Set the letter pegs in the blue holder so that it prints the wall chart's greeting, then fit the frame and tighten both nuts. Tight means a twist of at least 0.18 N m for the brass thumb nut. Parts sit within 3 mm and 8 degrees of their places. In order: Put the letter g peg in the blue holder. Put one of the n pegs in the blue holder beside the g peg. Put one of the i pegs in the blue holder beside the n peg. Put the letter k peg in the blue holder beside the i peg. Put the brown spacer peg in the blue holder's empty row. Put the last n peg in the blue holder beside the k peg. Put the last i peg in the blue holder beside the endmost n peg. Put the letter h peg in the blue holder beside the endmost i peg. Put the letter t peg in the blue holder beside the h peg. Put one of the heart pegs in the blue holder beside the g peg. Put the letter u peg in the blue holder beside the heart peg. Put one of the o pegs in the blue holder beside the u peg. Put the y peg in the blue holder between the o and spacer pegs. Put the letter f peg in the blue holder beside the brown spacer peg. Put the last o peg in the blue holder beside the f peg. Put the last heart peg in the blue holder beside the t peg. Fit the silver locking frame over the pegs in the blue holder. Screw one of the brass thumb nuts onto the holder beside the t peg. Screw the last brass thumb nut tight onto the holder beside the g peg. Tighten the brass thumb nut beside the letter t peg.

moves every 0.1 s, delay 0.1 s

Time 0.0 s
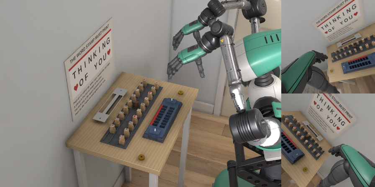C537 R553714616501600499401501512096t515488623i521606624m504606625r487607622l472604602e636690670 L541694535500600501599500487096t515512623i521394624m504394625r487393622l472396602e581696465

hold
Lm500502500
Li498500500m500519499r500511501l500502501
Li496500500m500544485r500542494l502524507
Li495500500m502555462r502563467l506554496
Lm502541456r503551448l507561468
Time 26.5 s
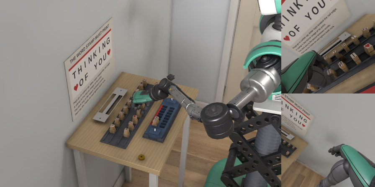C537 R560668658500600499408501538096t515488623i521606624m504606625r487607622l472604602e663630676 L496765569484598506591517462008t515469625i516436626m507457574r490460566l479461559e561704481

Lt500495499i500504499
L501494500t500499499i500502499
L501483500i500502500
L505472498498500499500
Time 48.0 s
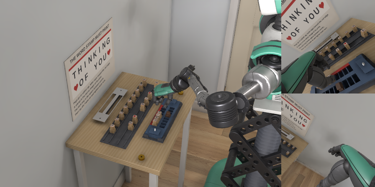C537 R560668658500600499408501538096t515488623i521606624m504606625r487607622l472604602e663630676 L519756570494600502592507461011t515472625i515435625m507456574r490460566l479461560e562689476

L460500521498500495500
L463501520498500495500
L472506515499500496500e484499526
L482512510499500497500e489500519
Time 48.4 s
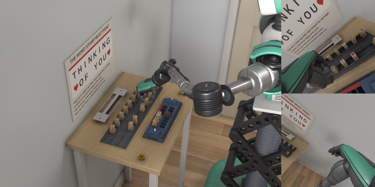C537 R560668658500600499408501538096t515488623i521606624m504606625r487607622l472604602e663630676 L503757578501600499592498461011t515472625i515435625m507456574r490460566l479461560e552688489

L491510504
hold
hold
hold
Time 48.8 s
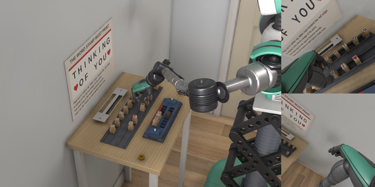C537 R560668658501600499408501538096t515488623i521606624m504606625r487607622l472604602e663630676 L500760580504600499592496461011t515472625i515435625m507456574r490460566l479461560e549688494

hold
hold
L501500499
hold
hold
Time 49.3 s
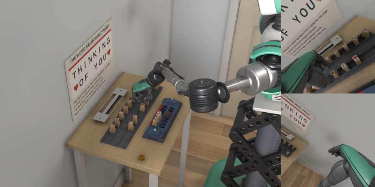C537 R560668658501600499408501538096t515488623i521606624m504606625r487607622l472604602e663630676 L500760580503600499592497461011t515472625i515435625m507456574r490460566l479461560e550688493

hold
L501505501500499500500
L501511501
L501513501
L500511500
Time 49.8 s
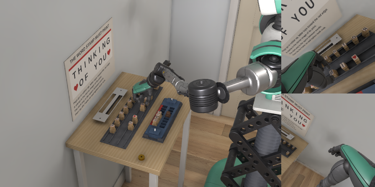C537 R560668658500600499408501538096t515488623i521606624m504606625r487607622l472604602e663630676 L500763580503600499592496462011t515472625i515435625m507456574r490460566l479461560e549689494

L500506500
L500503499
hold
hold
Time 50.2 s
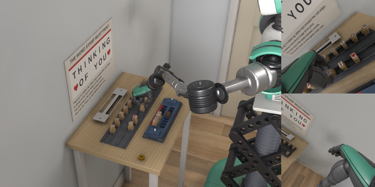C537 R560668658501600499408501538096t515488623i521606624m504606625r487607622l472604602e663630676 L500765580503600499592496462011t515472625i515435625m507456574r490460566l479461560e549690495

hold
Lt500495500i501504501
hold
Lt500498500i500501500
Lt500491498i501508498m500501499r500500499l500500499
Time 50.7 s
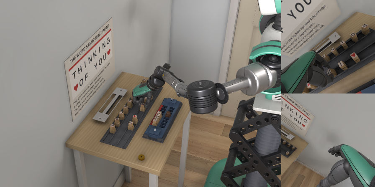C537 R560668658501600499408501538096t515488623i521606624m504606625r487607622l472604602e663630676 L500765580503600499592496462006t515468625i516438626m507456574r490460566l479461560e549690495

L500493500t500498499i500502499m499500500r499500500
L500483500
L505472498498500500500t500496499i500505499m500500499
L514466494494500499500t501491497i501509497m500500497r500500497l501500497e503484494
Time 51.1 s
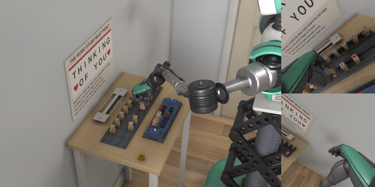C537 R560668658501600499408501538096t515488623i521606624m504606625r487607622l472604602e663630676 L501760580503600498593496462005t515467624i516439625m506456574r490460566l478461559e550688493

L526470488491500498500t501488497i502512496e504484494
L536483483489500497500t501490497i502510497m500500497l501499497e506488490
L539497481489500497500i501508497m500500497r500500497l501499497
L536510482490500498500t501492498m500500497
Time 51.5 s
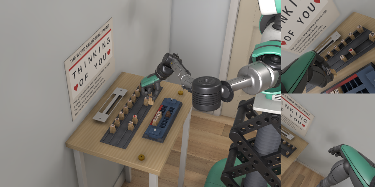C537 R560668658501600499408501538096t515488623i521606624m504606625r487607622l472604602e663630676 L514752573506599485592489463003t515466624i516440625m506456570r490460562l479460556e552683489

L525517487493500498500i501508498m500500497r500500497l500500498
L513521494i501508498m500500497r500499497l500500498
L504517499t501491497i501509497m500500497l500500498
L500509500t501492498i501508498m500500497r500499498l500499498
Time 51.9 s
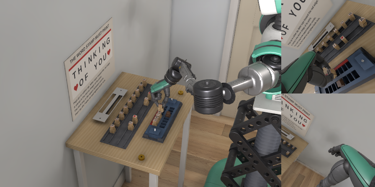C537 R560668658501600499408501538096t515488623i521606624m504606625r487607622l472604602e663630676 L520759570507597479592485464004t515466624i516440625m506456567r490460558l479460553e552686489

L500503500t501494498i501506498m500500497r500499499
Li501505498r500498499
Lt501496499i501505498m500500499l500499500
Lt501495499m500500501r500499501l500500501
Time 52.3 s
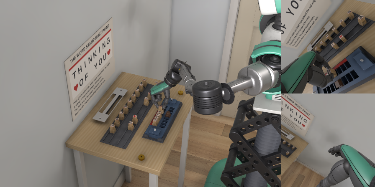C537 R560668658500600499408501538096t515488623i521606624m504606625r487607622l472604602e663630676 L520760570507597479592485464004t515466624i516440625m506456564r490458557l478459552e552686489

L501502500499501502500t500491497i501509497
L501504500499501503500t501487496i502513496m500499500r499500500l501500500
L501504502500501503500t501487496r500499499
L499502503501500502500t501487496i502514496m500500498r500499498l500499499
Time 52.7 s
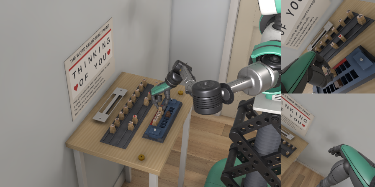C537 R560668658501600499408501538096t515488623i521606624m504606625r487607622l472604602e663630676 L520761570504597478592488463003t515466624i516440625m506455564r490458558l479459552e552687489

L500503499506500502500m500500499
L501505495511500502500t501488497i502512496m500500499
L502507492514500503500t501490497i501510496
L502507492514500503500t501493498i501508497
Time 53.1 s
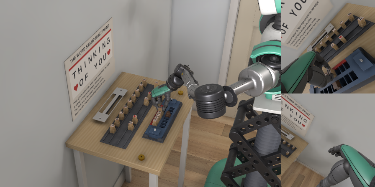C537 R560668658501600499408501538096t515488623i521606624m504606625r487607622l472604602e663630676 L520763569501600490592495462004t515466624i516440625m506455563r490457556l478458551e556689483

L502505494510500502500t501495498i501505498
Lt501495499m500500501r500501501
Lt501493498i501507498
Lt501489497i502511497
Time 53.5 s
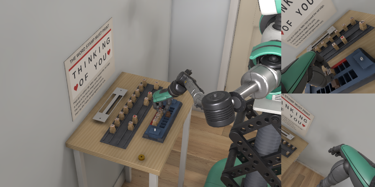C537 R560668658500600499408501538096t515488623i521606624m504606625r487607622l472604602e663630676 L521764568499600499592500462004t515467624i516440625m506455563r490457557l478458551e560690479

Lt501487496i502513496r500499499
Lt501494498i501506498
Lt500501500i499500500r500501500
Lt500502500i500499500r500501501
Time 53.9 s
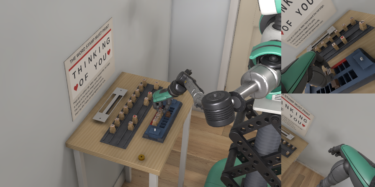C537 R560668658501600499408501538096t515488623i521606624m504606625r487607622l472604602e663630676 L521764568499600499592500462005t516467624i516439625m507455564r490457557l478458551e560690479

Lt500502500i500498500
Lt500502500i500498500
hold
Lt500502500m500501501r500500501l500501501
Lm500500502r500500502
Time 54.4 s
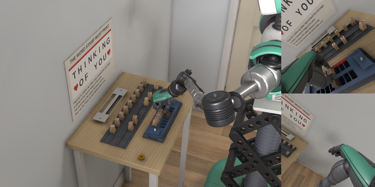C537 R560668658501600499408501538096t515488623i521606624m504606625r487607622l472604602e663630676 L521764568499600499592500462008t515469624i516437625m507455564r490458557l478458551e560690479

L500495500m500500502l500500501
L500485500l500500501
L498479503m500500502r500501502l501500502
L495480507i500499500m500500502r500500502l500500502e495490506
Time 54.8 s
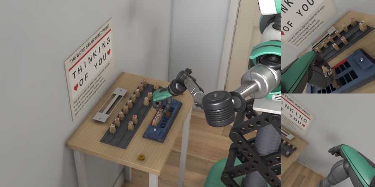C537 R560668658501600499408501538096t515488623i521606624m504606625r487607622l472604602e663630676 L521761568499600499592500462009t515470624i516436625m507455566r490458559l478459553e560689478

L489487517501500502500m500502505r500500502l501502503e488492513
L480494528502499505500r500500502l501502503
L475499537503499507500m500501504l500500503
L472501541504500508500r500500502l500500502
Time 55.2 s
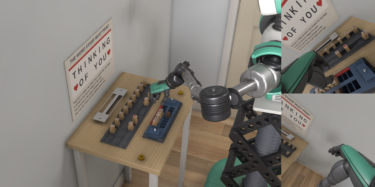C537 R560668658500600499408501538096t515488623i521606624m504606625r487607622l472604602e663630676 L515756576495600501593505463009t515470624i516435625m507457571r490458562l479461557e553687487

L475504537504500508500m500500502r500500502l500500502
L482511527504500507500m500500502
L490512515503500506500r500500502
L496508506m500499502r500501501l501500501
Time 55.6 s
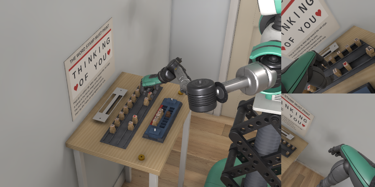C537 R560668658500600499408501538096t515488623i521606624m504606625r487607622l472604602e663630676 L506758589487599505592514463009t515470624i516435625m507457573r490459564l478461559e548690496

hold
Lr500501501
hold
hold
L501505500
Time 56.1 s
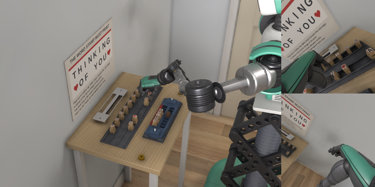C537 R560668658500600499408501538096t515488623i521606624m504606625r487607622l472604602e663630676 L505760591484598506591517463010t515470624i516435625m507456575r490460566l479461560e548691498

L501511500500501500500e499501502
L500513500
L500511499
L500507499
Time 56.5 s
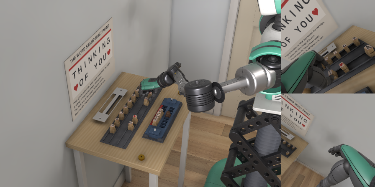C537 R560668658501600499408501538096t515488623i521606624m504606625r487607622l472604602e663630676 L505765591484599506591517462010t515470624i516435625m507456575r490460566l479461560e547692498

hold
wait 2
Lt500496500i500504500
hold
Lt500498500i500503499
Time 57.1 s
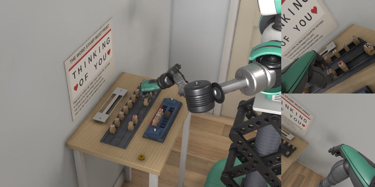C537 R560668658500600499408501538096t515488623i521606624m504606625r487607622l472604602e663630676 L505766591484598506591517462007t515469624i516437626m507456575r490460566l479461560e547693498

Lt501489497i502512496m500500498r500500498l500500498
Lt502480493i504520492m500500497r500500497
Lt502477491i504522491m500500497l500500497
L500493500m500500497r500500497
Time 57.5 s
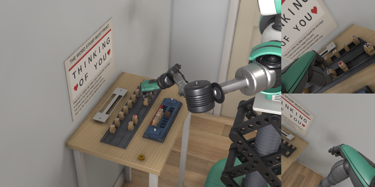C537 R560668658501600499408501538096t515488623i521606624m504606625r487607622l472604602e663630676 L505765591484598506591517462003t515467624i517441625m507456573r491460564l479461558e547693498

L500482500i501520492m500500497r500500497l501499497
L504471496498500499500t503480493i499519492m500500497
L513466488494500497500t505482494i498518493m500500497r499500497l500499498
L522470481490500496500t506484495i499516494m500500497l500500498e506482487
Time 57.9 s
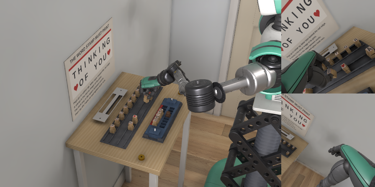C537 R560668658501600499408501538096t515488623i521606624m504606625r487607622l472604602e663630676 L506758589485599505591516462002t513465623i518441625m507456569r491460561l479460555e549689495

L530483473487500495500t506486495i501513495m500500497r500499497l500500498e507484487
L533498470487499494500t503489496i501510496m500500497l500499498e507490487
L531510471489499495500t502491497i501508497m500500497r500499498l500499498
L522517479492500496500t500491498r499499499
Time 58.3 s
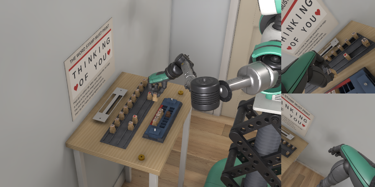C537 R560668658501600499408501538096t515488623i521606624m504606625r487607622l472604602e663630676 L518752578491599489592504461003t517466624i516440625m507456565r490459557l479459552e552685490

L511521490t501487496i502512496m500499498r499499499l500499499
L504518497t501484494i502514495r500498499
L501510500
Lt500485495
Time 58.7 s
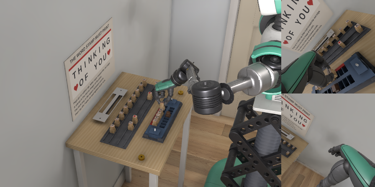C537 R560668658500600499408501538096t515488623i521606624m504606625r487607622l472604602e663630676 L522759574493599484592500461003t517466624i516440625m507455563r490458556l478458551e552687490

Li502515495
hold
hold
L500500499499504498500
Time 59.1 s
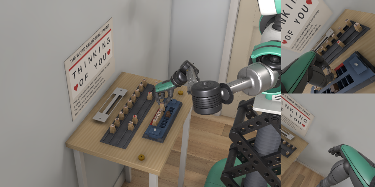C537 R560668658500600499408501538096t515488623i521606624m504606625r487607622l472604602e663630676 L522760574493599484592500461003t516466624i516440625m507455563r490457556l478458551e552687490

L499501498499507497500t501487496i502513496
L499503499i502512496
L500505500500502499500t501488496i502511496
L500504502t501490497i502510497
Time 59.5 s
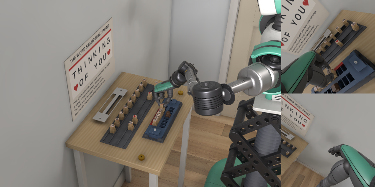C537 R560668658500600499408501538096t515488623i521606624m504606625r487607622l472604602e663630676 L522761574495599484589497455003t516466624i516440625m507455562r490457556l478458551e552687489

L499502502501500500500i501509497
L500502499506500501500t500491497
L501504495511500503500
L502507492514500504500i501509497
